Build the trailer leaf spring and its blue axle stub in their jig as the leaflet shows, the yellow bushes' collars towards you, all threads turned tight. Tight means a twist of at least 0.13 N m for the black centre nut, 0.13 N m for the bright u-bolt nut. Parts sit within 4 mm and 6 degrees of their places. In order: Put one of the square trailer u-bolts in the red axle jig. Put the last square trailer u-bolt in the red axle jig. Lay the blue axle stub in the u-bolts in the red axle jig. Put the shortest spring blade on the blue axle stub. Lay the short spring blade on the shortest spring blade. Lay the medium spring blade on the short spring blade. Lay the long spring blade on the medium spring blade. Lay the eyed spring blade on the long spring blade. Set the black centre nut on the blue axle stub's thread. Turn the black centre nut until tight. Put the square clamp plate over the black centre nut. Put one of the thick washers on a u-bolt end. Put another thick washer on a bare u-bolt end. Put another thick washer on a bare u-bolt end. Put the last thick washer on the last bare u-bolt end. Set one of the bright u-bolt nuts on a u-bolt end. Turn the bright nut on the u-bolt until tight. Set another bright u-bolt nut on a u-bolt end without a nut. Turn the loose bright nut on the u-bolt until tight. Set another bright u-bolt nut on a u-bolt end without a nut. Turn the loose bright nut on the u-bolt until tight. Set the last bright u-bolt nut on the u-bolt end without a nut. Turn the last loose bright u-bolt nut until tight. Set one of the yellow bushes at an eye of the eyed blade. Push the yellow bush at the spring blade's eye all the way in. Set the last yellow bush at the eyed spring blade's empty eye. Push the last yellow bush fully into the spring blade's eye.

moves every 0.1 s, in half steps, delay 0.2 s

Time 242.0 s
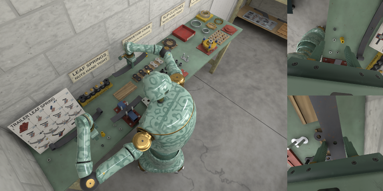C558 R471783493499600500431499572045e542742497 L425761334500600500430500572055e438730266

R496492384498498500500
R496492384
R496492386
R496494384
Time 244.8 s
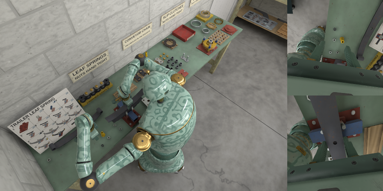C558 R469786399500600499430501572045e495733467 L425761334500600500430500572055e438730266

R502504500
R502504500
R500506500
R500506500
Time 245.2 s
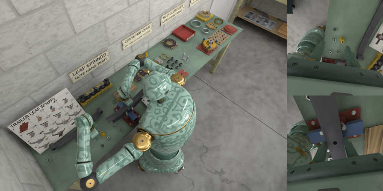C558 R469788399500600499430501572045e495734467 L425761334500600500430500572055e438730266

R502506498
R502504498
R502506500
R502506500
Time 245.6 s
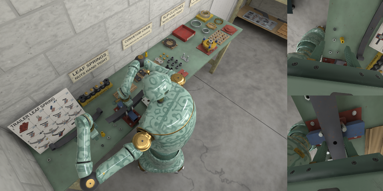C558 R469791399500600499430501572045e495736467 L425761334500600500430500572055e438730266

R502506500
R502506500
R502506500
R502504500
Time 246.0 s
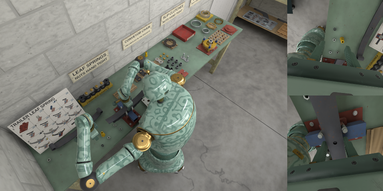C558 R469793399500600499430501572045e495738467 L425761334500600500430500572055e438730266

R502504500
R502506500
R500506500
R500506500
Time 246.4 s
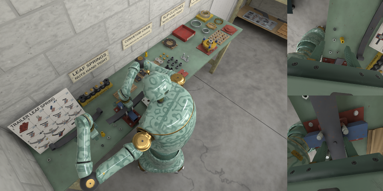C558 R469796399500600499430501572045e495740467 L425761334500600500430500572055e438730266

R502506500
R502504500
R502502500
R502502500
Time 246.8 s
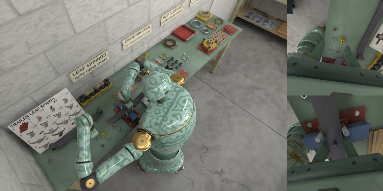C558 R469798399500600499430501572045e495741467 L425761334500600500430500572055e438730266

hold
hold
R502506500500500500510 L489508506
R502502500 L473520518
R502484500 L453536530
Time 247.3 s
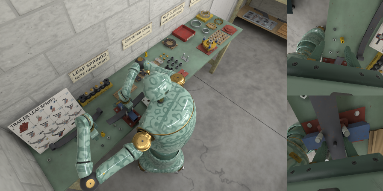C558 R469798399500600499430500572045e495741467 L425762335500600500430499572055e438730266

R500458502 L437548540
R506426511500504500500e508446511 L430556545
R513408524500508500500e521432520 L428558546
R527422551500510500500e544440542 L428558548
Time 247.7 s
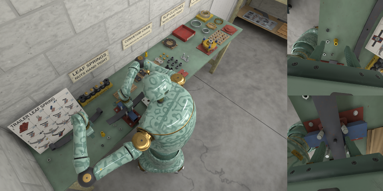C558 R469790400500600499431501572055e495735468 L412771342501600500430500572055e432733274

R543448579500514500500e569460565 L426558548
R553466597500516498500e588478577 L426558548
R554472601500516498500 L426558548
R554472599500514498500 L426560546
